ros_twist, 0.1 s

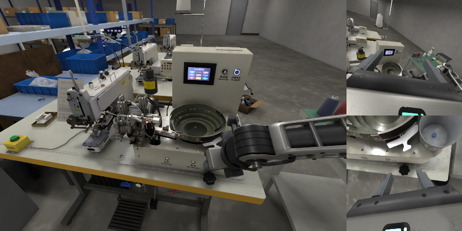R 450 -70 878, 46 13 -88, 29 -96 1, 62. L 330 208 1326, 81 -58 -7, -57 -81 10, 110. Camera 128 14 1262, 82 13 -56, 16 -99 0

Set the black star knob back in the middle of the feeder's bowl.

right_twist: {linear: {x: -0.012, y: 0.011, z: -0.124}, angular: {x: 0.02, y: 0.02, z: 0.00}}
right_gripper: {position: 0.062}
left_twist: {linear: {x: 0.000, y: 0.000, z: 0.000}, angular: {x: 0.00, y: 0.00, z: 0.00}}
left_gripper: {position: 0.110}
